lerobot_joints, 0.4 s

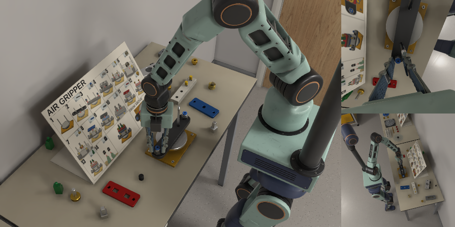R joints -53 34 -28 127 35 27 61, 363 183 91, 0 0 -100, -89 -45 0, 26. Torso joints 435. Base. Camera -53 844 1054, 34 -61 -72, -87 -50 1
{"j1.pos": -53.5, "j2.pos": 34.1, "j3.pos": -28.0, "j4.pos": 126.8, "j5.pos": 35.3, "j6.pos": 26.5, "j7.pos": 60.9, "grip.pos": 19, "t1.pos": 435.0, "forward.pos": 0.0, "left.pos": 0.0, "turn_left.pos": 0.0}

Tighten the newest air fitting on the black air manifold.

{"j1.pos": -41.8, "j2.pos": 31.6, "j3.pos": -14.7, "j4.pos": 126.7, "j5.pos": 19.2, "j6.pos": 23.7, "j7.pos": 22.0, "grip.pos": 19, "t1.pos": 435.0, "forward.pos": 0.0, "left.pos": 0.0, "turn_left.pos": 0.0}
